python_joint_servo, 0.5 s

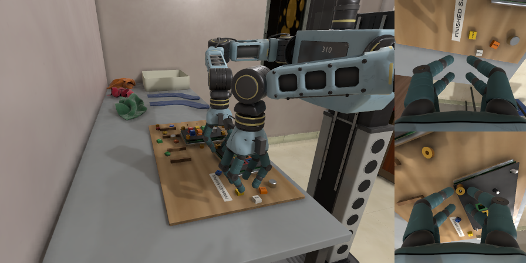R joints 90 22 -101 98 -91 75 91, 439 -18 54, 1 6 -100, -97 26 1, 23, tips 18 -19 131, 19 20 131, -19 17 131, -19 -17 131. L joints 104 53 -111 105 -85 78 -121, 472 233 92, 0 0 -100, -99 -16 0, 22, tips 19 19 131, 19 -19 131, -19 -19 131, -19 19 131. Torso joints 651. Base. Camera 693 629 403, -25 -89 -39, -96 27 0
right.servo_j([1.573, 0.389, -1.767, 1.713, -1.595, 1.317, 1.585])
right.gripper.move(0.023)
right.move_thumb(0.018, -0.019, 0.131)
right.move_index(0.019, 0.020, 0.131)
right.move_middle(-0.019, 0.017, 0.131)
right.move_ring(-0.019, -0.017, 0.131)
left.servo_j([1.810, 0.930, -1.940, 1.828, -1.482, 1.362, -2.119])
left.gripper.move(0.022)
left.move_thumb(0.019, 0.019, 0.131)
left.move_index(0.019, -0.019, 0.131)
left.move_middle(-0.019, -0.019, 0.131)
left.move_ring(-0.019, 0.019, 0.131)
torso.move(0.651)
base.move(0.000, 0.000, 0.000)

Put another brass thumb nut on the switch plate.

right.servo_j([1.601, 0.428, -1.742, 1.727, -1.555, 1.352, 1.418])
right.gripper.move(0.021)
right.move_middle(-0.019, 0.019, 0.131)
right.move_ring(-0.019, -0.019, 0.131)
left.servo_j([1.825, 1.013, -1.941, 1.828, -1.485, 1.385, -2.199])
left.gripper.move(0.021)
left.move_ring(-0.019, 0.018, 0.131)
